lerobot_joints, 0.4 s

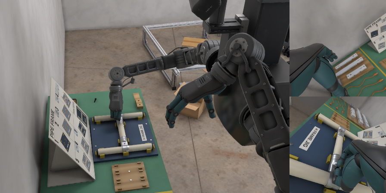R joints 3 59 -12 95 93 -75 -77, 430 -385 799, 0 -1 -100, 17 99 -2, 0, tips 17 35 105, 19 55 107, 7 44 73, -10 40 65. L joints 120 71 -56 135 108 -110 66, 293 246 1296, 0 0 -100, -100 0 0, 96, tips 15 12 123, 21 -106 124, 4 -106 125, -13 -107 122. Torso joints 338. Base. Camera 544 908 1848, -15 -80 -58, -99 17 2
{"right_j1.pos": 3.0, "right_j2.pos": 58.7, "right_j3.pos": -11.8, "right_j4.pos": 94.6, "right_j5.pos": 93.3, "right_j6.pos": -74.8, "right_j7.pos": -76.5, "right_grip.pos": 0, "right_thumb_x.pos": 17.3, "right_thumb_y.pos": 35.0, "right_thumb_z.pos": 105.4, "right_index_x.pos": 19.0, "right_index_y.pos": 55.3, "right_index_z.pos": 107.1, "right_middle_x.pos": 6.6, "right_middle_y.pos": 43.8, "right_middle_z.pos": 73.1, "right_ring_x.pos": -9.9, "right_ring_y.pos": 40.4, "right_ring_z.pos": 65.1, "left_j1.pos": 119.7, "left_j2.pos": 71.4, "left_j3.pos": -55.7, "left_j4.pos": 135.1, "left_j5.pos": 108.4, "left_j6.pos": -110.4, "left_j7.pos": 66.4, "left_grip.pos": 100, "left_thumb_x.pos": 15.1, "left_thumb_y.pos": 12.0, "left_thumb_z.pos": 123.1, "left_index_x.pos": 21.1, "left_index_y.pos": -105.7, "left_index_z.pos": 124.2, "left_middle_x.pos": 4.0, "left_middle_y.pos": -106.3, "left_middle_z.pos": 125.3, "left_ring_x.pos": -12.5, "left_ring_y.pos": -106.8, "left_ring_z.pos": 121.6, "t1.pos": 338.3, "forward.pos": 0.0, "left.pos": 0.0, "turn_left.pos": 0.0}

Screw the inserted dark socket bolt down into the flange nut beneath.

{"right_j1.pos": -20.2, "right_j2.pos": 52.6, "right_j3.pos": 6.8, "right_j4.pos": 112.3, "right_j5.pos": 63.7, "right_j6.pos": -54.2, "right_j7.pos": -21.1, "right_grip.pos": 0, "right_thumb_x.pos": 18.3, "right_thumb_y.pos": 38.3, "right_thumb_z.pos": 104.2, "right_index_x.pos": 19.2, "right_index_y.pos": 51.8, "right_index_z.pos": 105.2, "right_middle_x.pos": 6.7, "right_middle_y.pos": 43.8, "right_middle_z.pos": 69.4, "right_ring_x.pos": -9.9, "right_ring_y.pos": 41.4, "right_ring_z.pos": 61.2, "left_j1.pos": 119.8, "left_j2.pos": 71.3, "left_j3.pos": -55.7, "left_j4.pos": 134.8, "left_j5.pos": 108.4, "left_j6.pos": -110.7, "left_j7.pos": 66.2, "left_grip.pos": 100, "left_thumb_x.pos": 15.1, "left_thumb_y.pos": 12.0, "left_thumb_z.pos": 123.1, "left_index_x.pos": 21.1, "left_index_y.pos": -105.7, "left_index_z.pos": 124.2, "left_middle_x.pos": 4.0, "left_middle_y.pos": -106.3, "left_middle_z.pos": 125.3, "left_ring_x.pos": -12.5, "left_ring_y.pos": -106.8, "left_ring_z.pos": 121.6, "t1.pos": 337.0, "forward.pos": 0.1, "left.pos": 0.0, "turn_left.pos": 0.0}
